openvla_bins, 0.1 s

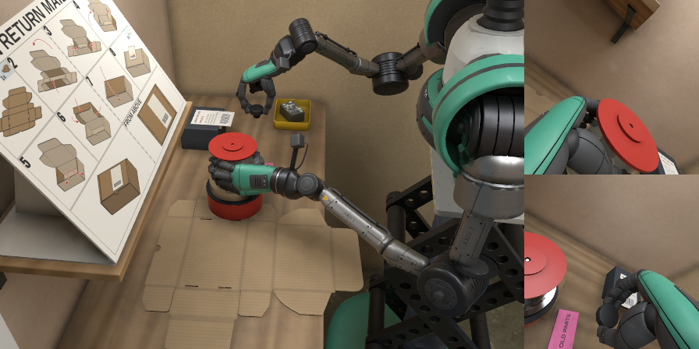R -15 -166 1240, -1 79 62, -95 -19 23, 28, tips 15 24 124, 24 67 126, 6 67 125, -10 43 56, -22 42 51. L -67 -38 1166, -39 -39 83, 92 -22 32, 86, tips 15 4 125, 21 -98 126, 4 -97 126, -13 -96 122, -28 -95 107. Base. Camera 839, 0 -78 -62

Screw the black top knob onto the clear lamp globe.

128 128 128 128 128 128 36 128 128 128 128 128 128 128 128 128 128 128 128 128 128 128 128 130 130 128 128 128 188 128 128 128 128 128 128 128 128 128 128 128 128 128 128 128 128 128 128
